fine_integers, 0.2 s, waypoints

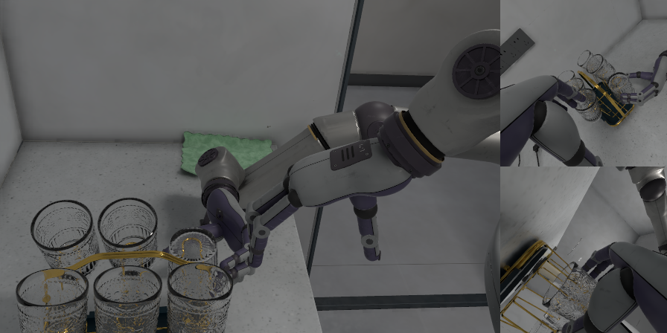R 638 147 114, 39 92 8, -92 39 -1, 81, tips 16 2 137, 27 100 138, 5 100 138, -16 101 134. L 480 247 290, 0 0 -100, -100 -10 0, 106, tips 17 12 136, 28 -115 137, 6 -116 138, -18 -116 134. Camera 502 687 687, 11 -81 -57, -98 -18 7
63847,14687,11450,-8706,13015,9312,8148,1601,216,13683,2694,9979,13809,550,10049,13788,-1628,10088,13365,47952,24667,29035,23246,-21125,9,10560,1654,1208,13575,2840,-11490,13726,550,-11557,13784,-1764,-11601,13379

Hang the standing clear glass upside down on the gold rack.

62618,12062,11647,-8730,13019,9319,8235,1615,195,13681,2657,9986,13806,550,10036,13785,-1657,10109,13364,47951,24671,29040,23248,-21126,7,10560,1653,1207,13576,2840,-11490,13726,550,-11557,13784,-1764,-11601,13379
